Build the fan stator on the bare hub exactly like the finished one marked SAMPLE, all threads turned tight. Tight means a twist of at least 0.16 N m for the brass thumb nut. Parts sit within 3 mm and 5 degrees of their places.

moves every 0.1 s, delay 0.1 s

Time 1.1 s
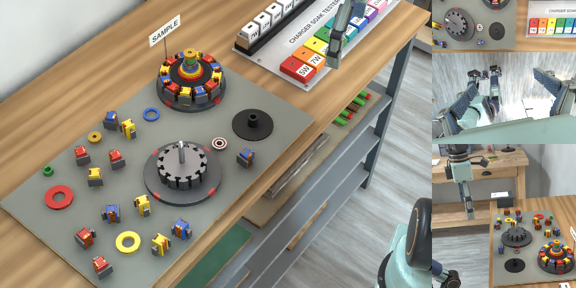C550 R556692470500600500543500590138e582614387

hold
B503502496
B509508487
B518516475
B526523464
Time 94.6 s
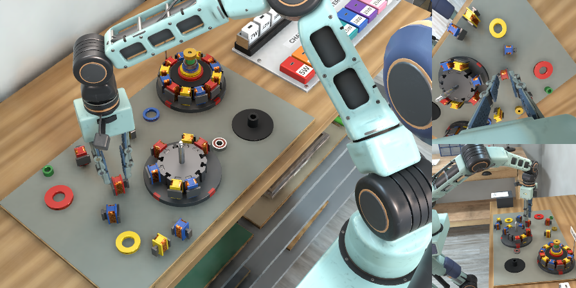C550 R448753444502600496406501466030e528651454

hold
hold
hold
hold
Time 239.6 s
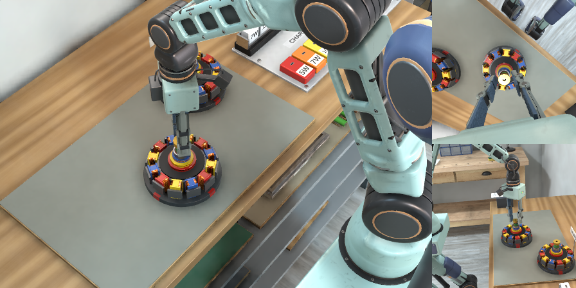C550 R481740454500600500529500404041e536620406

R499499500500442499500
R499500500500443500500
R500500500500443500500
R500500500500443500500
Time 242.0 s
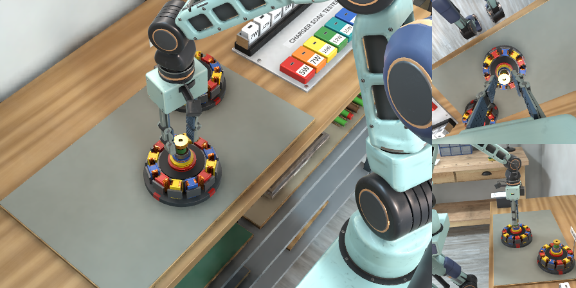C550 R481740454501600500426501433041e547621423

R500500500500487500500
hold
R500500500500500500500
hold
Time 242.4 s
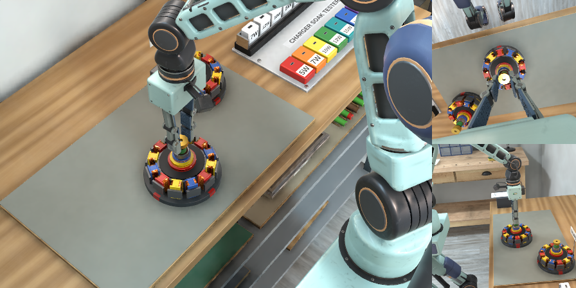C550 R481740454500600500439501421027e548621425

hold
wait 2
R500500500500507500500
R500500500500516500500
R500500500500533500500
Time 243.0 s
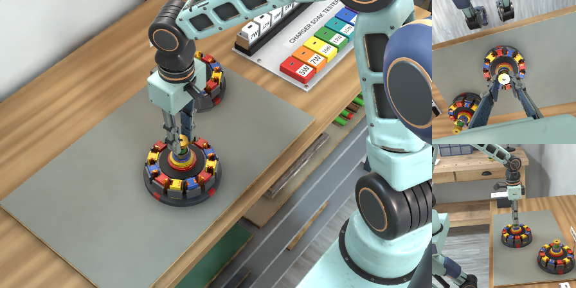C550 R481740454500600500435501424027e548621424

R500501500500547500500
R500501500500555500500
R500501500500558500500
R500501500500557500500
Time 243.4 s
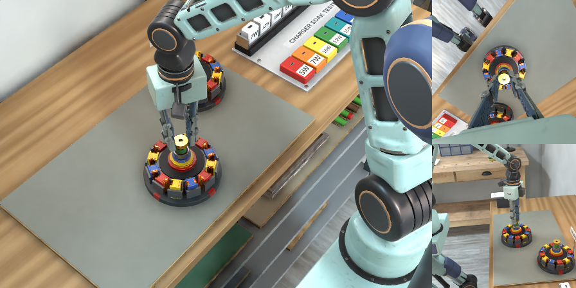C550 R481740454501600500403501477027e546621422

R500501500500558501500
R501501500500558501500
R501501500500558500500
R501500500500559500500
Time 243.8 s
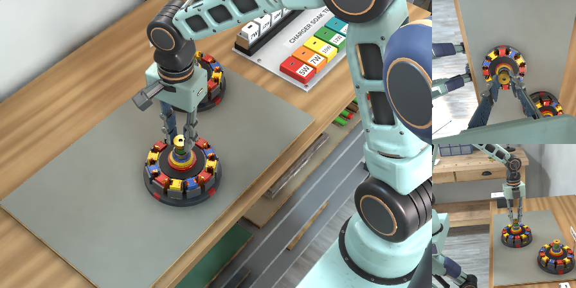C550 R481740454500600500419500558027e544620418

R501500500500558500500
R501500500500558500500
R501500500500558500500
R501500500500558500500
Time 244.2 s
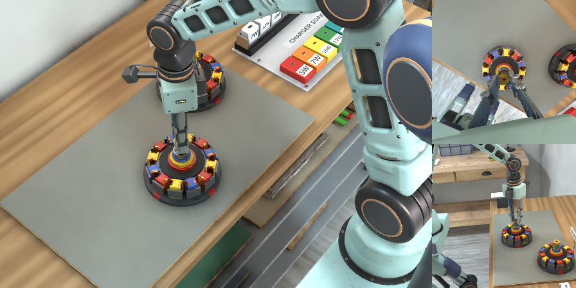C550 R481740454500600500493500600027e542620415

R501500500501558500500
R501500500501558500500
R501500500500557500500
R501500500500558500500
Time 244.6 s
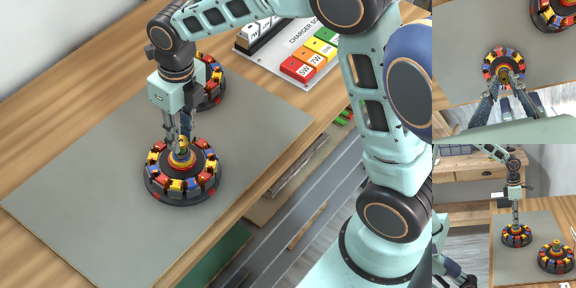C550 R481740454500600500571500570027e540620412

R501500500500559500500
R501501500500558500500
R501501500500557500500
R501501500500557500500
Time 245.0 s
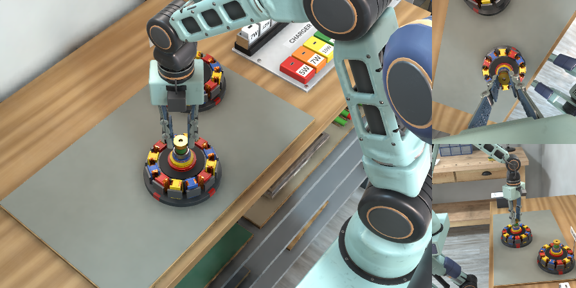C550 R481740454500600500600500490027e538620410

R501501500500558500500
R501501500500558500500
R501501500501557500500
R501501500501559500500
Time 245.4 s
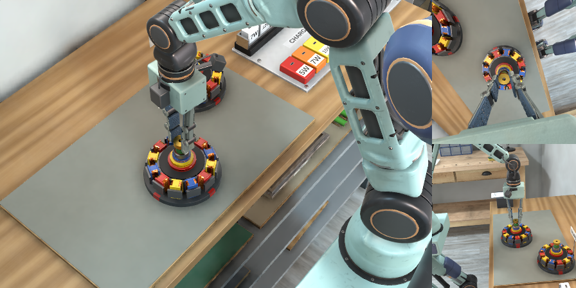C550 R481740454500600500558500419027e536620407

R502501500500558501500
R502501500500557501500
R502501500500553500500
R502501501500540499500
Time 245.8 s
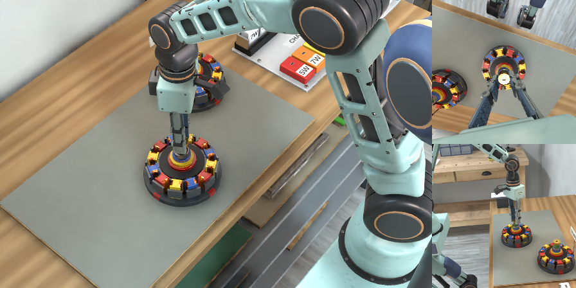C550 R481740454499600500476500403027e534621404

R502501501500524499500
R502501501500512500500
hold
hold
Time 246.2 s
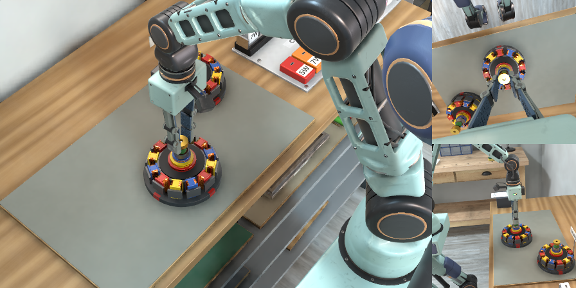C550 R481740454499600500438500421027e533621402

R500500500500500500500
hold
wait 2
R500500500500500500514
hold
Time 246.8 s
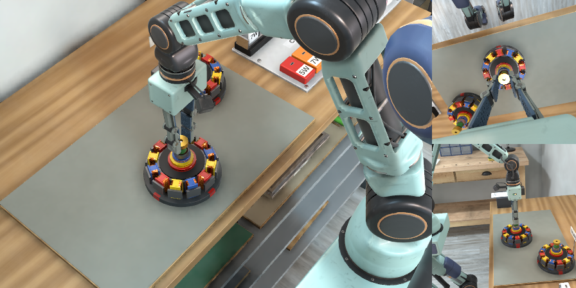C550 R481740454500600501438500422027e533621402

hold
R500500500
R500500500500499500500
R501500501500494500500
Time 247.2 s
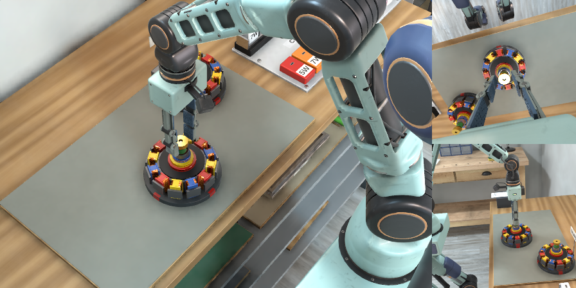C550 R481740454500600501438500422041e533621402

R502501501500486499500
R501501500500471499500
R500500500500455500500
R499499501500446500500
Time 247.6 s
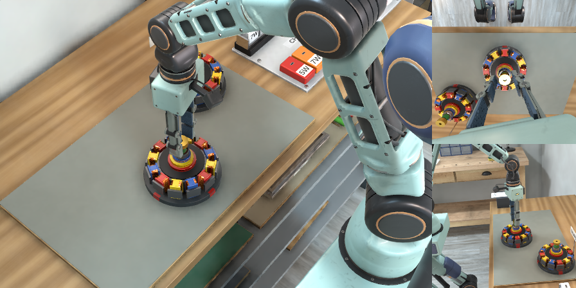C550 R481741454500600500466501406041e533621403

R499500501500444500500
R499500500500443500500
R500500500500442500500
R500500500500442499500
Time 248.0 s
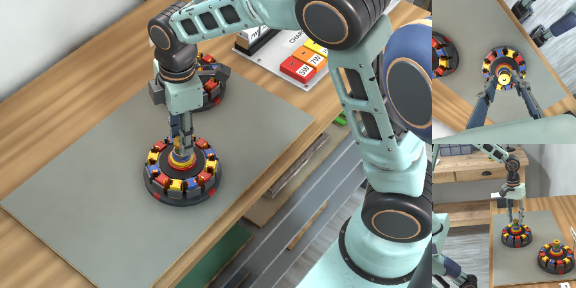C550 R481740454500600500548500413041e536620406

R499500500500443499500
R499499500500443500500
R500499500500442500500
R500500500500441500500
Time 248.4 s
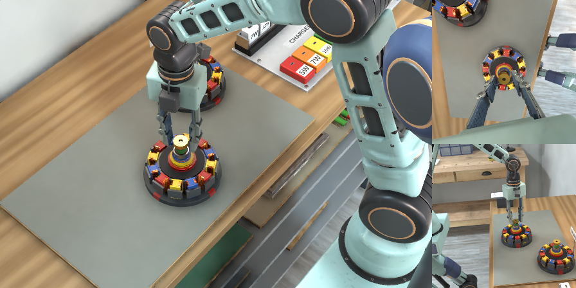C550 R481740454500600501598500480041e537620409

R500500500500443500500
R500500500499443500500
R500500500500442499500
R500501500500443499500
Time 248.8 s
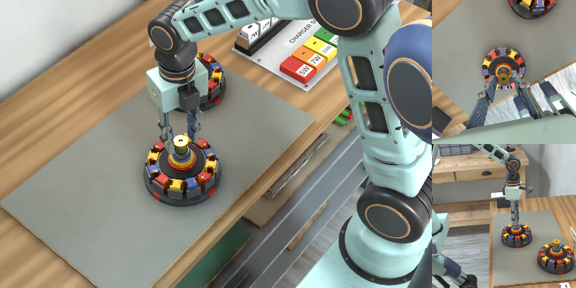C550 R481740454500600500579500561041e540620412

R500500499500441500500
R500500499499442500500
R500500499500442500500
R500500500500443500500
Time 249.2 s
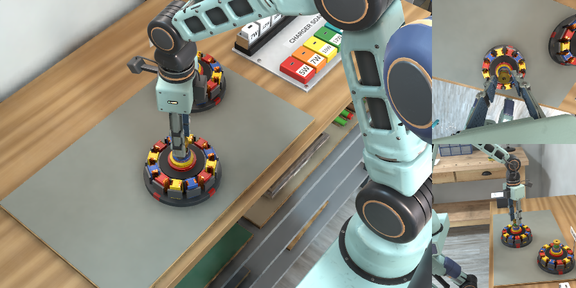C550 R481740454500600500505500600041e541620415

R500500500500441500500
R500500500500442500500
R499500500500443500500
R500500500500442500500
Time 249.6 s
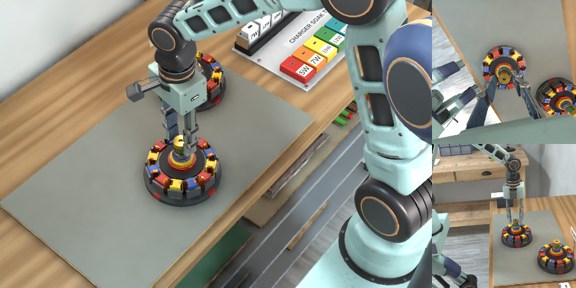C550 R481740454500600500426500568041e543620417

R500500500500442500500
R500500500500442499500
R500500500500442499500
R500500500500442500500
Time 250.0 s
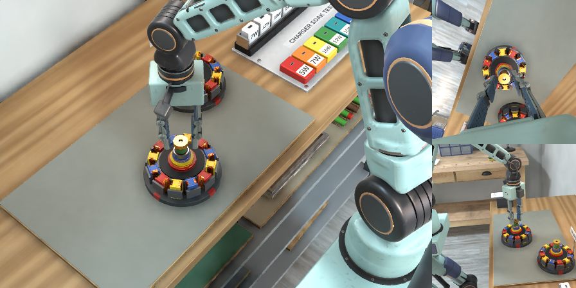C550 R481740454501600500401501488041e545621421

R501500500500445500500
R500500500500458500500
R500500500500473500460
R500500500500488500500
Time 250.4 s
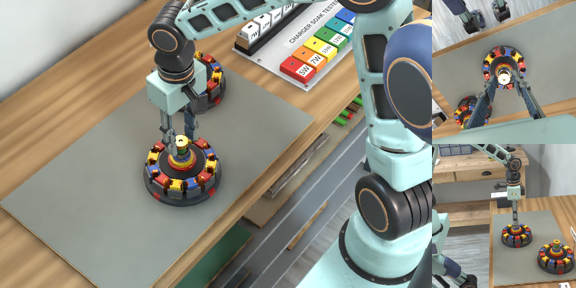C550 R481740454501600500433501426041e547621424

R500500500500496500500
hold
hold
hold
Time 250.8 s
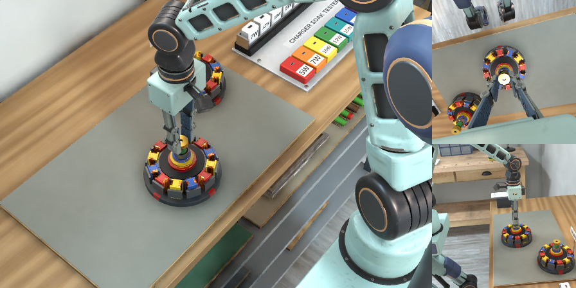C550 R481740454501600500439501421027e548622425

hold
hold
R500500500500507500500
R500500500500516500500
R500500500500531500500
